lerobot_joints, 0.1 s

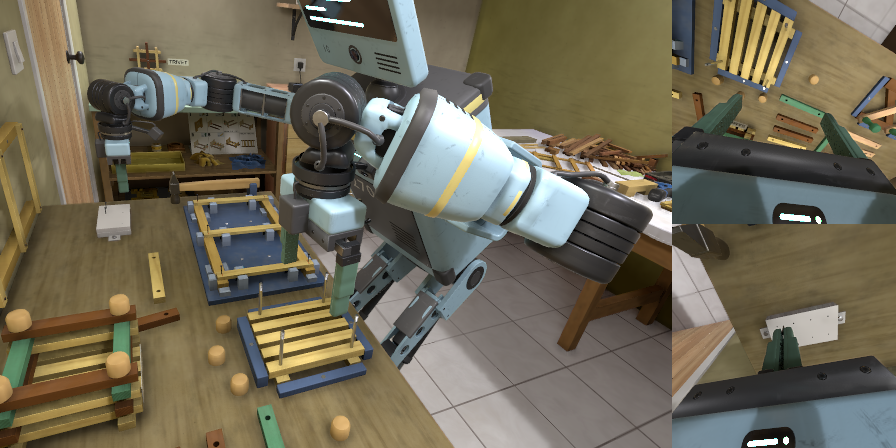R joints 130 46 -94 75 -85 92 -141, 614 -341 83, 0 1 -100, 16 99 1, 3. L joints 145 57 -90 100 105 -106 45, 500 329 209, 0 0 -100, 0 100 0, 110. Torso joints 315. Base. Camera 742 682 505, -54 -71 -45, -82 56 11
{"right_j1.pos": 130.4, "right_j2.pos": 45.5, "right_j3.pos": -94.4, "right_j4.pos": 75.1, "right_j5.pos": -84.7, "right_j6.pos": 91.6, "right_j7.pos": -141.3, "right_grip.pos": 2, "left_j1.pos": 145.0, "left_j2.pos": 57.0, "left_j3.pos": -89.9, "left_j4.pos": 99.6, "left_j5.pos": 105.1, "left_j6.pos": -105.9, "left_j7.pos": 44.8, "left_grip.pos": 100, "t1.pos": 314.6, "forward.pos": 0.0, "left.pos": 0.0, "turn_left.pos": 0.0}

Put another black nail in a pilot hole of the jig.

{"right_j1.pos": 132.5, "right_j2.pos": 46.9, "right_j3.pos": -95.3, "right_j4.pos": 85.7, "right_j5.pos": -83.1, "right_j6.pos": 92.0, "right_j7.pos": -134.2, "right_grip.pos": 0, "left_j1.pos": 145.2, "left_j2.pos": 57.0, "left_j3.pos": -89.8, "left_j4.pos": 99.5, "left_j5.pos": 105.2, "left_j6.pos": -106.0, "left_j7.pos": 44.8, "left_grip.pos": 100, "t1.pos": 313.2, "forward.pos": 0.2, "left.pos": -0.1, "turn_left.pos": 0.0}
